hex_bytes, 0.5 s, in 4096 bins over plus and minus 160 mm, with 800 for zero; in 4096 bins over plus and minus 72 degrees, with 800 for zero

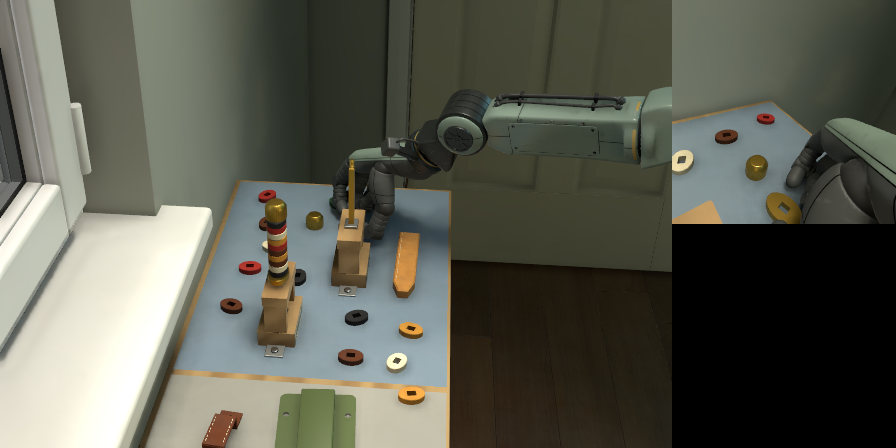R 21 808 1248, -35 92 -18, -46 0 89, 22, tips 22 27 129, 22 85 130, 8 52 89, -13 48 80. Camera 813, 0 54 84, 100 0 0

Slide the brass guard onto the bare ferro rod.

7E4801847800800800CE7800800800800800800800800800800800800
